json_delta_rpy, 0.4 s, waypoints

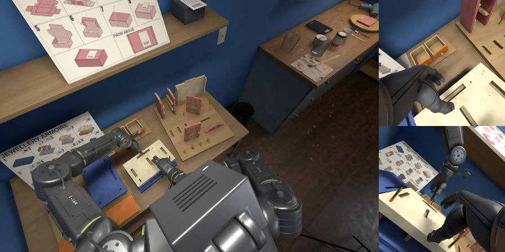R 408 108 168, 44 28 -85, 74 43 52, 66, tips 12 0 105, 20 79 105, 6 79 105, -8 34 56, -18 33 50. L 528 198 150, -36 -39 -85, -82 -32 49, 49, tips 13 -9 105, 20 -70 106, 5 -71 106, -8 -34 56, -18 -33 50. Base. Camera 69 63 1069, 51 -15 -85, -23 -97 4

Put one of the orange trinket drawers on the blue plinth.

{"right": {"position": {"x": 8.9, "y": -44.5, "z": 38.6}, "rotation": {"roll": -2.4, "pitch": 1.5, "yaw": 8.1}, "grip": 0.82, "thumb": {"thumb_x": 0.1, "thumb_y": 0.0, "thumb_z": 0.0}, "index": {"index_x": 0.0, "index_y": 0.2, "index_z": 0.0}, "middle": {"middle_x": -0.1, "middle_y": -0.4, "middle_z": -0.1}, "ring": {"ring_x": 0.0, "ring_y": -0.1, "ring_z": 0.0}, "little": {"little_x": 0.2, "little_y": 0.0, "little_z": 0.0}}, "left": {"position": {"x": 28.0, "y": 20.8, "z": -7.5}, "rotation": {"roll": 6.2, "pitch": -6.6, "yaw": -0.4}, "grip": 0.40, "thumb": {"thumb_x": -1.0, "thumb_y": -5.2, "thumb_z": 0.1}, "index": {"index_x": 0.0, "index_y": 8.0, "index_z": 0.0}, "middle": {"middle_x": 0.0, "middle_y": 9.4, "middle_z": 0.0}, "ring": {"ring_x": 0.0, "ring_y": 1.0, "ring_z": 0.0}, "little": {"little_x": 0.4, "little_y": 0.1, "little_z": -0.7}}, "base": {"forward": 0.0, "left": 0.1, "turn_left": 0.0}}
